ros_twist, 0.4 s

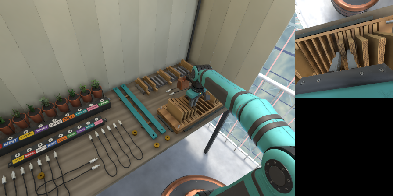R 510 -110 82, 0 0 -100, -23 97 0, 19. Base. Camera -26 397 805, 66 -27 -70, -36 -93 3

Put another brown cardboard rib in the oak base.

twist: {linear: {x: 0.088, y: -0.049, z: 0.131}, angular: {x: 0.00, y: 0.00, z: 0.00}}
gripper: {position: 0.019}
cmd_vel: {linear: {x: 0.000, y: 0.000}, angular: {z: 0.000}}
